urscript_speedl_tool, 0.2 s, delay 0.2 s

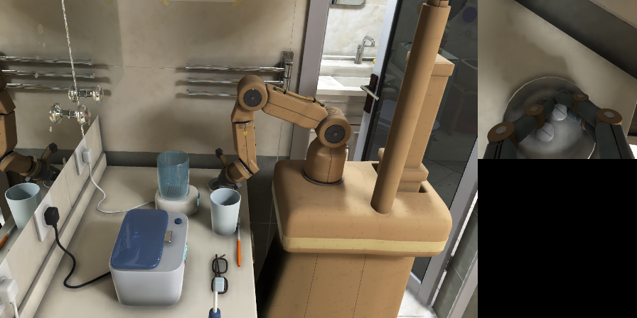R -21 738 1125, -32 68 66, 78 -21 59, 6, tips 0 -10 121, 10 5 121, -10 15 123. Camera 1608, 3 50 87, 100 -5 0

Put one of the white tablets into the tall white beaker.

speedl(in_tool([0.013, -0.005, -0.031, 0.00, 0.00, 0.00]), a=5)
rq_move(255)
set_thumb([0.000, 0.000, 0.000])
set_index([0.000, 0.000, 0.000])
set_middle([0.000, 0.000, 0.000])
